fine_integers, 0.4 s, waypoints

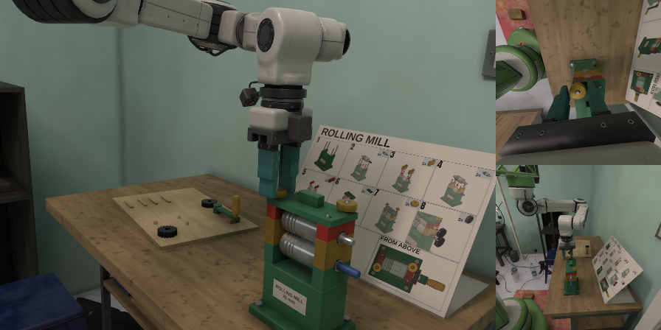R 413 -292 217, 0 0 -100, 83 -56 0, 35. Base. Camera -203 -350 393, 96 17 -23, 18 -98 4
41271,-29225,21726,27730,14681,-29,3496,0,0,0

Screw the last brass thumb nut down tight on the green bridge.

41297,-29146,21666,18674,25273,10,0,2,-2,3
